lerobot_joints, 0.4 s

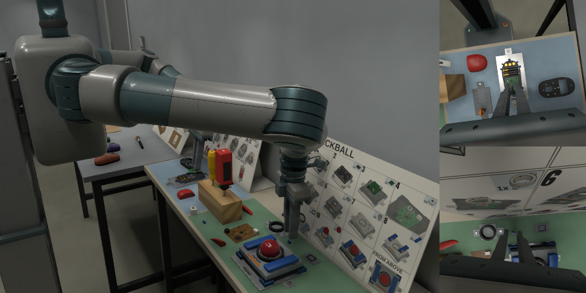R joints 88 49 -119 104 81 -61 71, 562 -311 38, 0 0 -100, -23 -97 0, 23. L joints 81 42 -106 109 -94 75 -112, 494 214 55, -19 0 -98, 0 100 0, 14. Torso joints 774. Base. Camera -13 -1050 656, 41 84 -36, 89 -45 -3
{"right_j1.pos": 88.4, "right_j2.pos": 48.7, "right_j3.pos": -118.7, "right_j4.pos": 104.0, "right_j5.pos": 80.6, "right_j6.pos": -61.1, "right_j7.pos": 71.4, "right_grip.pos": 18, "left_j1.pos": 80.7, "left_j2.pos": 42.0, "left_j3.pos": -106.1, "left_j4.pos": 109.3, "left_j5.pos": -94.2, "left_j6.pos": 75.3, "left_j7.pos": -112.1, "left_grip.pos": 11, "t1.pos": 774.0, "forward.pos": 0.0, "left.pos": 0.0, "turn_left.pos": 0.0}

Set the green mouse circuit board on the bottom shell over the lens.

{"right_j1.pos": 88.4, "right_j2.pos": 48.7, "right_j3.pos": -118.8, "right_j4.pos": 104.0, "right_j5.pos": 80.6, "right_j6.pos": -61.2, "right_j7.pos": 71.5, "right_grip.pos": 18, "left_j1.pos": 79.5, "left_j2.pos": 42.0, "left_j3.pos": -106.4, "left_j4.pos": 108.8, "left_j5.pos": -95.6, "left_j6.pos": 74.2, "left_j7.pos": -112.3, "left_grip.pos": 7, "t1.pos": 774.0, "forward.pos": 0.0, "left.pos": 0.0, "turn_left.pos": 0.0}
